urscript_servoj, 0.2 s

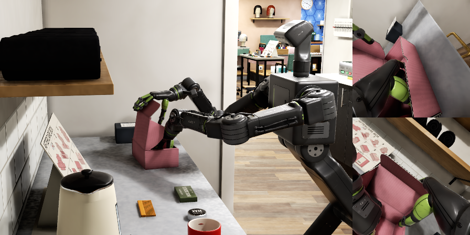R joints 44 34 -23 113 29 -69 24, 591 -186 183, 53 12 -84, 81 20 55, 96, tips 16 -12 123, 21 106 124, 4 106 126, -13 107 121, -28 103 103. L joints 77 6 -85 72 69 -51 -11, 553 -115 13, 24 6 -97, -28 96 -1, 72, tips 14 13 123, 15 -105 124, 6 -43 74, -10 -40 66, -22 -39 60. Torso joints 399. Base. Camera 815 1769 576, -17 -97 -20, -99 17 0
servoj([0.7688, 0.5990, -0.4088, 1.9806, 0.5083, -1.2009, 0.4272]) # right
rq_move(0) # right
set_thumb([0.016, -0.012, 0.123]) # right
set_index([0.021, 0.106, 0.124]) # right
set_middle([0.004, 0.106, 0.126]) # right
set_ring([-0.013, 0.107, 0.121]) # right
set_little([-0.028, 0.103, 0.103]) # right
servoj([1.3497, 0.1124, -1.4769, 1.2566, 1.2053, -0.8819, -0.1862]) # left
rq_move(63) # left
set_thumb([0.014, 0.013, 0.123]) # left
set_index([0.015, -0.105, 0.124]) # left
set_middle([0.006, -0.043, 0.074]) # left
set_ring([-0.010, -0.040, 0.066]) # left
set_little([-0.022, -0.039, 0.060]) # left
set_torso([0.399])
set_base([0.000, 0.000, 0.0000])

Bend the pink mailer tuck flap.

servoj([0.7536, 0.6230, -0.3858, 2.0565, 0.5079, -1.2445, 0.4564]) # right
set_thumb([0.015, -0.013, 0.123]) # right
set_index([0.021, 0.105, 0.124]) # right
set_middle([0.004, 0.106, 0.125]) # right
set_little([-0.028, 0.104, 0.103]) # right
servoj([1.3212, 0.1137, -1.4879, 1.2379, 1.2026, -0.8579, -0.2014]) # left
rq_move(104) # left
set_thumb([0.021, -0.008, 0.127]) # left
set_index([0.018, -0.091, 0.127]) # left
set_ring([-0.010, -0.041, 0.066]) # left
set_little([-0.021, -0.039, 0.059]) # left
set_base([0.000, 0.000, -0.0001])
